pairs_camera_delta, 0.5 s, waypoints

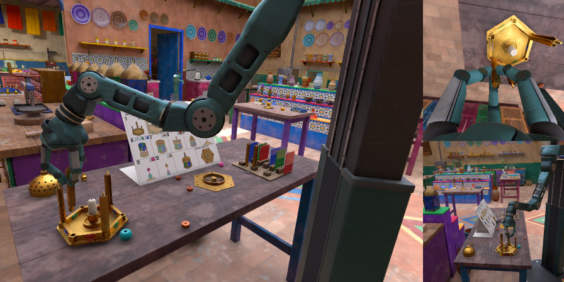R -357 95 630, -9 95 30, 94 -2 34, 5, tips 0 -10 151, 10 6 152, -9 5 151. Base. Camera 466, 6 -96 -29

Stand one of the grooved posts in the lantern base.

position x=-1 y=+38 z=+12 rotation rx=-0.4 ry=+6.3 rz=-0.1 grip=+12 thumb thumb_x=+2 thumb_y=+20 thumb_z=-12 index index_x=-32 index_y=-21 index_z=-30 middle middle_x=+24 middle_y=-7 middle_z=-14 | base forward=+0 left=+0 turn_left=+0.0
